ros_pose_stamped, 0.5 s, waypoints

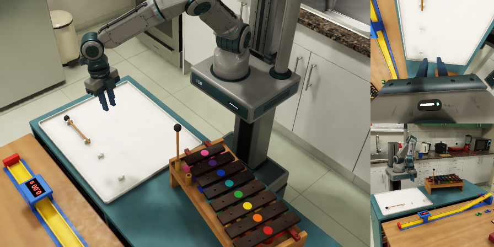R 608 -50 249, -3 14 -99, -98 -19 0, 22. Base. Camera 1129 944 1181, -48 -55 -68, -75 66 0
pose: {position: {x: 0.6079, y: -0.0501, z: 0.2494}, orientation: {x: -0.770, y: 0.634, z: 0.055, w: 0.046}}
gripper: {position: 0.0225}
base: {forward: 0.0000, left: 0.0000, turn_left: 0.000}

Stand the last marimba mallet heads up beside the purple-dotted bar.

pose: {position: {x: 0.6466, y: -0.1901, z: 0.1334}, orientation: {x: -0.690, y: 0.672, z: 0.195, w: 0.187}}
base: {forward: -0.0001, left: 0.0000, turn_left: 0.000}
